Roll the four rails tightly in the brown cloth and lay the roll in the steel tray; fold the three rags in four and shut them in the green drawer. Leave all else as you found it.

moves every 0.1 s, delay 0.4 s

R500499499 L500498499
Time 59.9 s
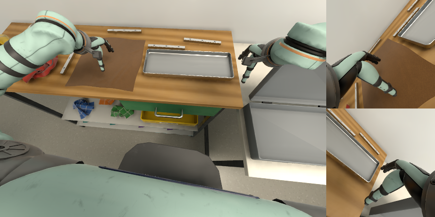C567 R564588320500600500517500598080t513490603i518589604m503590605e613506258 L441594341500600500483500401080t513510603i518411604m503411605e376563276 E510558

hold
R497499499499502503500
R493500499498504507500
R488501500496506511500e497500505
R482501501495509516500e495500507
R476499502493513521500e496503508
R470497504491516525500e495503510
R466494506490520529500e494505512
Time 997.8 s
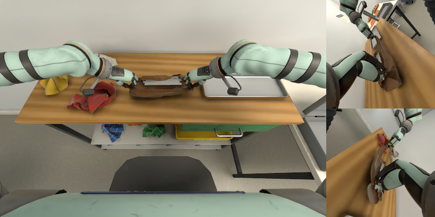C562 R527601324497598521401494516000t513537602i518547604m504544603e615550280 L466601324502598520402506482000t513464603i518453605m504456603e379547279 E500555

hold
L500498499501500500500
R500499499
hold
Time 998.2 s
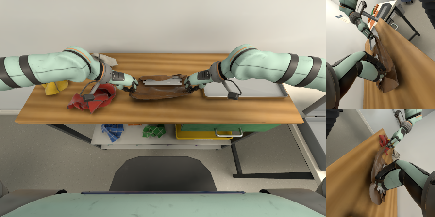C561 R527602323497598521401494515000t513537602i518547604m504544603e616550279 L466602322502598521402506483000t513464603i518453605m504456603e379547277 E500555

hold
hold
R500504492499499500500 L500504491499501500500
R500510484498498499500 L500510483497503500500
R500511481497497499500 L501511481497503501500
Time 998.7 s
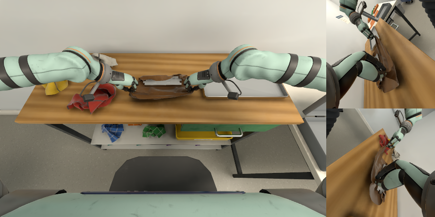C561 R527602323497598521401494515000t513537602i518547604m504544603e616550279 L466602322502598521402506483000t513464603i518453605m504456603e378547277 E500555

R500511481497497500500 L501511481497503501500
R500512481497497500500i499493498 L501512482497503500500
R500512482497497499500 L501511482497503500500
R500510485497498499500 L500511485497502500500
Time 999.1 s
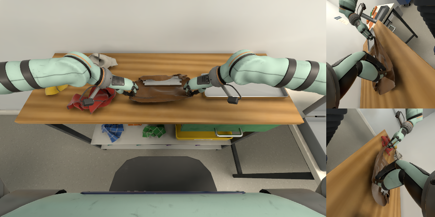C561 R527606318497598518401495512000t513537602i518547604m504544603e616552278 L466606317502598518401505485000t513464603i518453605m504456603e378549276 E500555

R500510488497499500500 L500510489497501500500
R500510490497500500500i500493497 L500510490496500500500
R500510491497500500500 L500510490497500500500
R500510490496500500500 L500510490497500500500
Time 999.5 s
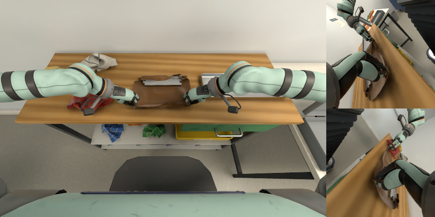C561 R527611311497599514400496509000t512537602i517547605m504545603e617554276 L466611310503599514401504489000t513464603i518453605m504456603e377551275 E500555

R501509491497500500500 L500509491497500500500t501492497
R501507493497500500500 L501507493497500500500
R500505495497500500500 L501505496497500500500
R500504497497500500500 L500504497497500500500
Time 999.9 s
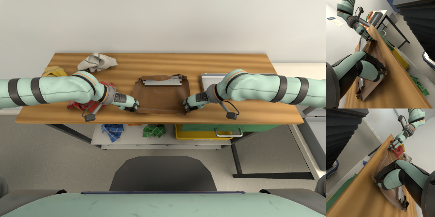C561 R527617306497600509400496509000t512537602i518546605m504545603e617557276 L466617305503600509401504489000t513464603i518453605m504456603e377554274 E500555

R500504497497500500500 L500504497497500500500
R500503497497500500500 L500504497497500500500
R500503497497500500500t502507498 L500503497497500500500
L500501497
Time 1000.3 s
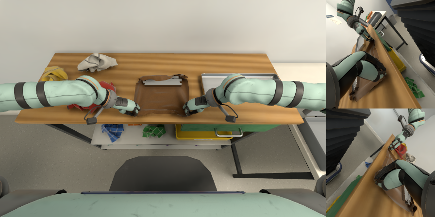C561 R527619304497600505400497509000t512537602i518546605m504545603e617559275 L467619304503600505401503489000t513464603i518453605m504456603e377556275 E500555

hold
Rm500499500
hold
R500499499 L500499499
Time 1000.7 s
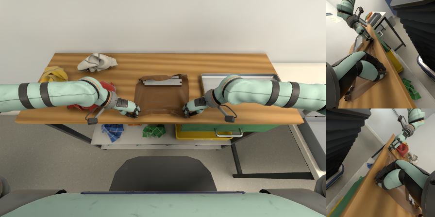C562 R527622303497600500400497509000t512537602i518546605m504545603e617560276 L466621303503600500401503489000t513464603i518453605m504456603e378557275 E500555

R500501499 L500501499
R500502498 L500502499
R501501498t502503499i499496498m500501500 L499501499t501496499i499505498m500498501
R502500499t502496501i499500500m500504501 L498499499t500503501i500500499m500496502
R503498499t501486502i500509501m500511502 L498497499t500513502i500491501m500488502
R503496499t502490502i500504501m500505502 L498496499t500508502i500496501m500494502
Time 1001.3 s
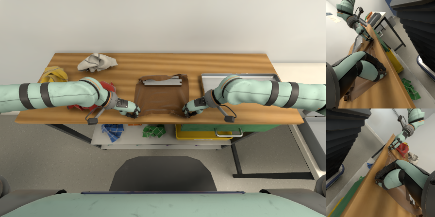C562 R527622304497600500400497509000t511537602i518547605m504545603e616560276 L466622303503600500401503489000t513464603i518453605m504456603e378557275 E500555

R502492500t501488501i500508500m500508501 L498492500t500511501i500492501m500492500
R501488502t500496501i500502500m500502500 L499489501t500503500i500498500m500499500
R500487502t500493500i500507500m500507500 L500487502t500507500i500493500m500494500
R500487502t500498500i500502500m500502500 L500487502t500501500i500499500m500499500
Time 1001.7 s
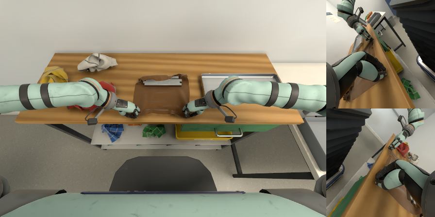C561 R528622303497600500400497509003t512533603i517549605m504549604e617560275 L466622303503600500401503489003t513467604i518452605m504451605e378557275 E500555

R500487502t500495500i500505500m500505500 L500487502t500506500i500495500m500494500
R500487502 L500487502
R500492500 L500491501
hold
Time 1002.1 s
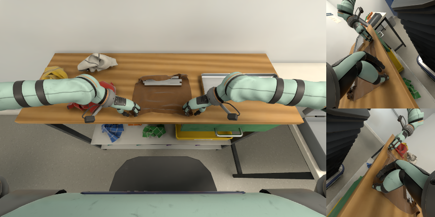C561 R528618305497600500400497509022t513522605i517557605m504557605e618557275 L465618304503600500401503489021t513477605i518443606m503444605e377553275 E500555

R500498499
hold
R500498502500501500500 L501499501500499500500
R500497515501504500500 L501497513501496500500
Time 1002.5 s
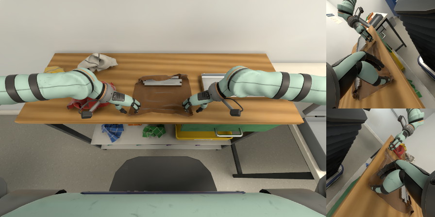C561 R529614305497600500400497509029t513519605i517560605m504561605e618555276 L465614305503600500401503489030t513482604i518440606m503439605e377552275 E500555

R500496528502506500500 L500495527502494500500
R499495534503507500500 L500495533502492500500
R499495535503508500500 L501495534503492500500
R500494534503509500500 L501495533503492500500
R500494534503508500500e491497511 L501494532503492500500
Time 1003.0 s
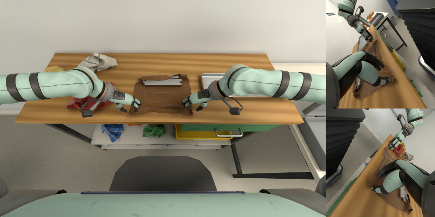C561 R529613310497600501401497513029t513518605i517560605m504561605e616555278 L465613309503600501401503485030t513482604i518440606m503439605e378552277 E500555

R499495534503508501500 L500494533503492500500
R500495534503508501500 L500495532503492500500e511500512
R500496531503508500500 L501496529503492499500e510500511
R500499527503508500500 L501499525503492499500
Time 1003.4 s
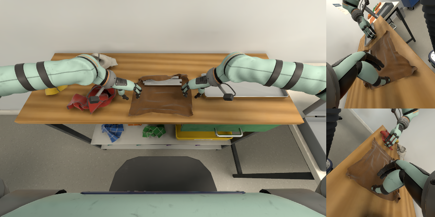C562 R528612326497600505403496525029t513518605i517560605m504561605e612554282 L466612324503600504404504473030t513482604i518440606m503439605e382552281 E500555

R501500525502508500500 L500500523503492500500
R501499525502508501500 L500499523502492500500
R500500525503508501500 L501500523502493499500
R500500523502507501500 L501500521502493499500
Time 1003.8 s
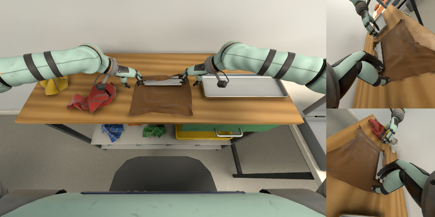C562 R528610339497600508406495534029t513518605i517560605m504561605e609555286 L466611337502600507407505464030t513482604i518440606m503439605e385552284 E500555

R500500513502504500500 L500499513
R500499503 L500498503501498500500
L500498498
hold
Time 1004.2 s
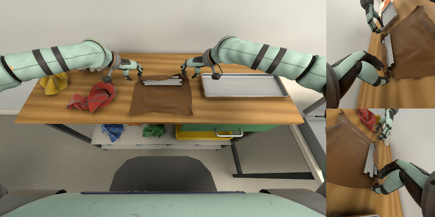C562 R528611351497599510411493545029t513518605i517560605m504561605e605556289 L466611348502599510412507453030t513482604i518440606m503439605e389554288 E500555

R499499498500500500500t500499500i500501500 L500499499500499500500
R490499499499497500500 L501499500499494500500
R481499499498493500500m500501500 L502499500498487499500
R477499498497491499500 L502500500498484499500
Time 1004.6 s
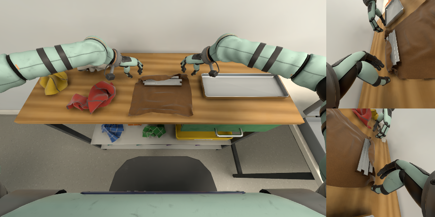C562 R529611354498599512413492548029t513518605i517560605m504561605e603557290 L466611351502599511414508449030t513482604i518440606m503439605e390554289 E500555

R476499497497491499500t500499500i500501500 L501499500498484499500t500499500m500501500
R476500497497491500500 L501499500498484499500
R476499498498491500500t500499500m500501500 L502499499498484499500
R477499498498491500500 L502499500498484499500
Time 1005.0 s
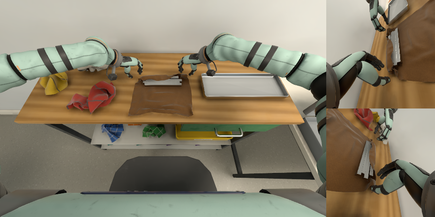C562 R523611354497600510410493542031t513518605i518561605m504561605e598558293 L467611352502600509422507438030t513482604i518440606m503439605e391554289 E500555

R477499498498491500500t500499500 L502499500497485499500i500501500
R477499498498491499500 L502500499497485500500
R478500498498491499500 L501500500498485500500
R486503498 L501504500499491500500
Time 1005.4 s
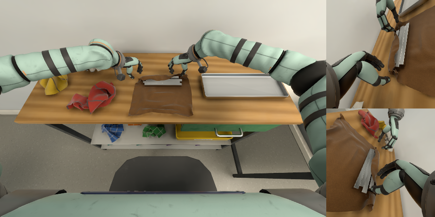C562 R513612354497600505404496529032t512517605i518562605m504562605e589560298 L467612352501600506439506421029t513481604i518440606m503440605e392555290 E500555

R495507498 L502508499
R500509498500500500500 L501509498
R500509498 L501509499500500500500
R500508498 L501510499
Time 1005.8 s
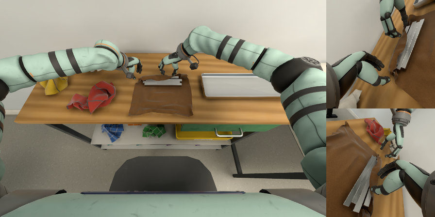C562 R504612353498600501402497517033t512516605i518562605m504562605e581561301 L468612352501600503456503410028t513481604i518441606m503440605e394556292 E500555

R500507499 L501509499
R500504499 L501505499
hold
hold
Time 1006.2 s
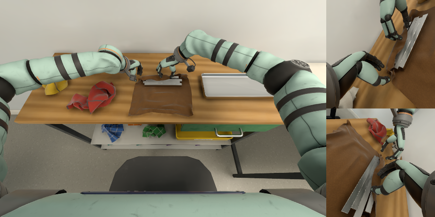C562 R502617353498600500401497516033t512516605i518562605m504562605e578564301 L468617352501600502458502409028t513481604i518441606m503440605e395559292 E500555

Rt500503500i500497500m500497500 Lt500497500i500502500m500503500
Rt501505499m500498499 Lt500495499i500504499m500502499
Rt501509498i500494499m500497499 Lt500490498i500507498m500503499
Rt501514497i500492498m500496499 Lt501486497i500510498m500504499
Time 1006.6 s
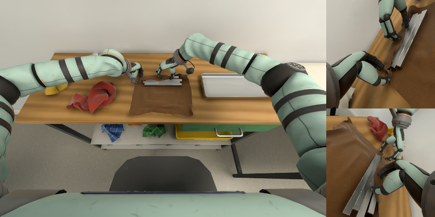C562 R502619353498600501401497516033t512516605i518562605m504562605e578565301 L468620352501600502458502409028t513481604i518441606m503440605e396561292 E500555

Rt501512497i500492498m500496499 Lt501489497m500504499
Rm500496499 Lm500504499
Rt500505499i500496499m500496499 Lt500496499i500504499m500504499
Rm500497500 Lm500503500
Rt499494503i500501502m500499501 Lt500497500
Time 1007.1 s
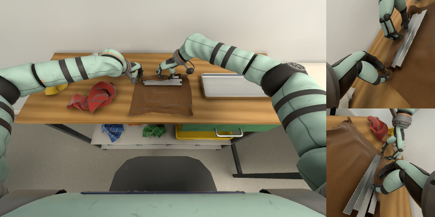C562 R502619353498600501401498516020t513525603i518556605m504559604e578565301 L468620352501600502458502409014t513472603i518448604m504443604e396561292 E500555

Rt499494503m500498502 Li500502499m500502500
Rt499493502i500505501m500502501 Lt500497500i500503500m500502500
Rt500503500i500499500m500499500 Lt500497499m500502500
Rt501510497i500494498m500497499 Li499504499m500502500
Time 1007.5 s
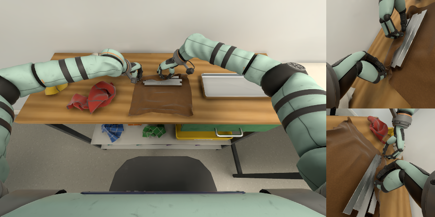C562 R502619353498600501401498516006t514533601i517550603m504554604e578565301 L468620352501600502458502409001t514465601i518454603m504449604e396561292 E500555

Rt501513497i500492498m500495499 Lt500499500i499503499
Lt500498500
Rt500505498i500496499 Lt501496499i500504499m500502500
Rt499492503i500504502m500500501 Lt501495499i500505499
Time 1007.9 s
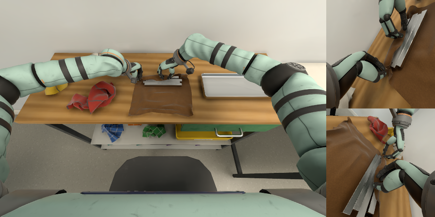C562 R502619353498600501401497516014t513527604i518553605m504554605e578565301 L468620352501600502458502409000t514464602i518454604m504450604e396561292 E500555

Rt499496503i500501502m500498501 Lt501495498m500502500
Ri500499502m500497501 Li500505498
Rt500502501i500496500m500496500 Lt501494498m500502500
Rt500504500i500494500m500496500
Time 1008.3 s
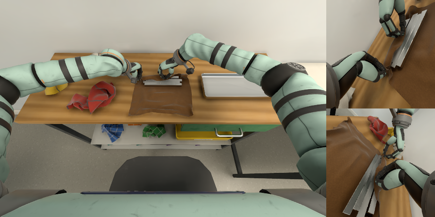C562 R502619353498600501401498516000t513538601i518547603m504549604e578565301 L468620352501600502458502409000t513463602i517455603m504452604e396561292 E500555

Rt500504500i500494499m500495500
Rt500504500i500494499 Li499506498
Rt500505500i500494498m500495500
Rm500495500
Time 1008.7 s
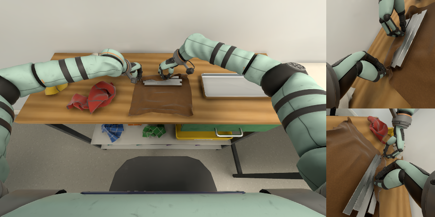C562 R502619353498600501401497516000t513534604i518546605m504546605e578565301 L468620352501600502458502409000t513463602i518456604m504454604e396561292 E500555

Ri499497499m500499500 Lt501494498m500501500
Rt502511496i499493497m500497498
Rt502517494i498489495m500496497
Rt502518493i498488495m500494497 Li500507498
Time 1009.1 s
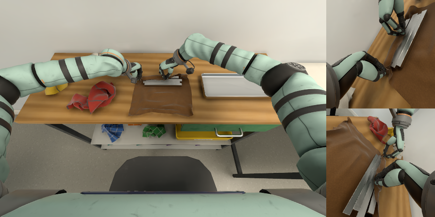C562 R502619353498600501401497516000t512536605i518543606m504542605e578565301 L468620352501600502458502409000t513462602i517455604m504455604e396561292 E500555

Lm500501499
Rm501495498 Lt502493497m500502499
R500497499 L500496499
R501495499i502487495 L500494499i500507497
R501493499 L501493499
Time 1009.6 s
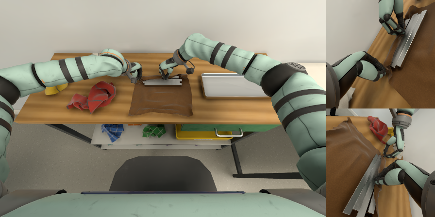C562 R502619353498600501401498516000t511538605i517542605m503541605e578565301 L468620352501600502458502409000t512462602i517455604m504455604e396561292 E500555

R500492499 L501493499
R500493498t504517494 L500493499t500502503i500503501m500502502
R501494498 L500494499
R501496499t502501500i503499500m500501500 Lt501500502i500504500m500503501
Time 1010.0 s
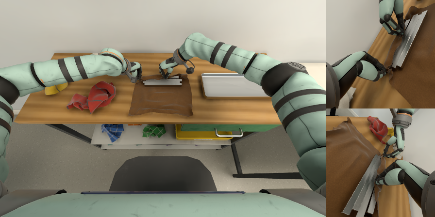C562 R502618353498600501401498516000t510538605i514543606m503540605e578565301 L468619352501600502458502409000t512462602i517456605m503456604e396560292 E500555

Rt502500499 Lt501496499i499504499m500502499
Rt502501499 Lt501496499
R501497499 L500497500t500497499i500502499
R501494500t501502499 L499494501m500501500
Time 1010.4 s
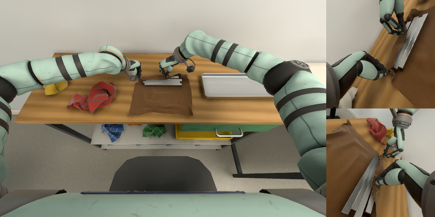C562 R502616353498600501401498516000t510537605i515542605m503540605e579563301 L468617352501600502458503409000t512465605i518457606m503457606e395559292 E500555

R500492502t501503499 L499492502t501497499i500502499
R500492502i500498499 L499491502
R500492502 L499491503
R501492502t501504499i500497499 L499491503
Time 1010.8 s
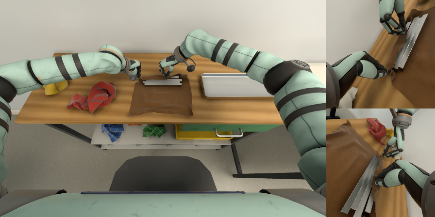C562 R502616353498600501401498516000t512535605i518543606m503541605e579563301 L468616353501600502458502409000t512465605i518457606m503458605e396559292 E500555

R501493502m500500499 L499492502
hold
R500497499
Rt501503499 Lt501497499
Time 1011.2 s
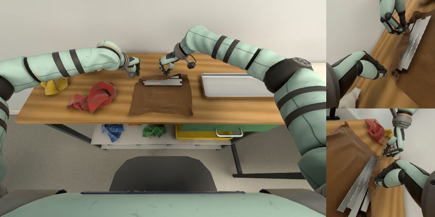C562 R502612355498600501401498516000t512536605i518543605m503541605e578562302 L468613354501600502458502409000t512466605i518459605m503458605e395557292 E500555

Ri500498499 Li500499500
hold
Lt501496499
Rt501504499i499497499m500499500 Li501500500
